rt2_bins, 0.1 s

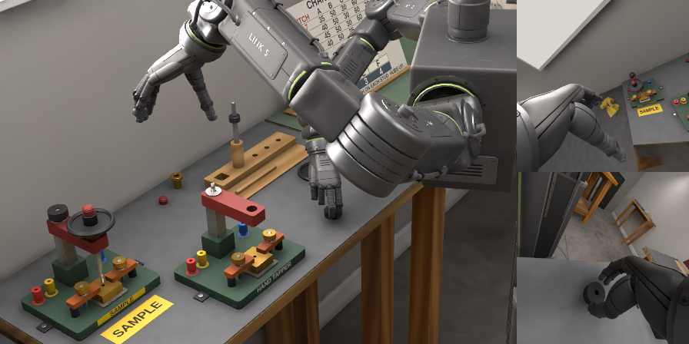R 317 -162 26, 0 0 -100, -35 94 0, 41, tips 13 14 104, 20 68 105, 5 67 105, -9 34 55, -18 33 49. L 441 310 472, 0 0 -100, -100 0 0, 81, tips 13 10 103, 18 -89 104, 3 -90 105, -11 -90 102, -24 -88 86. Base. Camera 3 1350 1010, 26 -83 -50, -96 -26 -7

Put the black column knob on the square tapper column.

0 128 128 128 128 128 128 115 128 128 128 128 128 128 128 128 128 128 128 128 128 128 128 128 128 128 128 128 128 0 128 128 128 128 128 128 128 128 128 128 128 128 128 128 128 128 128 128
